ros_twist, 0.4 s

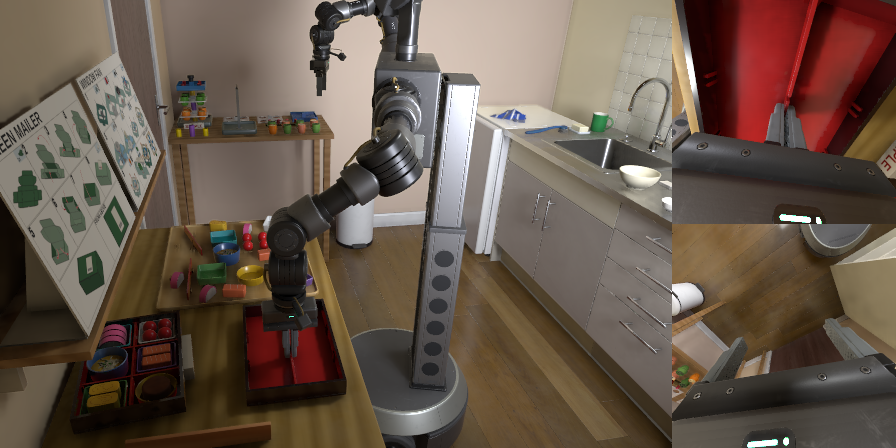R 364 -483 348, 0 0 -100, 0 100 0, 110. L 263 704 26, 0 0 -100, 96 29 0, 3. Base. Camera 79 1567 753, 9 -90 -43, -99 -11 2

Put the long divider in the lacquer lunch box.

right_twist: {linear: {x: 0.000, y: 0.000, z: 0.000}, angular: {x: 0.00, y: 0.00, z: 0.00}}
right_gripper: {position: 0.110}
left_twist: {linear: {x: 0.000, y: -0.001, z: -0.001}, angular: {x: -0.01, y: 0.00, z: 0.01}}
left_gripper: {position: 0.015}
cmd_vel: {linear: {x: 0.000, y: 0.000}, angular: {z: 0.000}}
